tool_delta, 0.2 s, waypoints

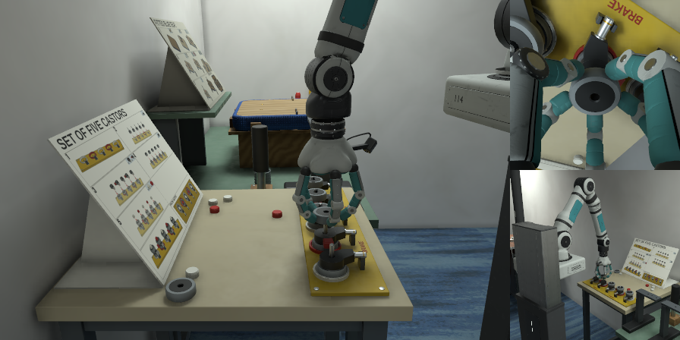R 124 318 703, 0 100 0, -48 0 -88, 45, tips 0 -30 145, 28 -9 146, 18 25 145, -18 25 146, -29 -10 146. Base. Camera 399, -1 31 95, 100 4 0

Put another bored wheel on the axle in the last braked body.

R500500508500500500485t500506498i490504496m494492496r506491496l510503496 B500500500
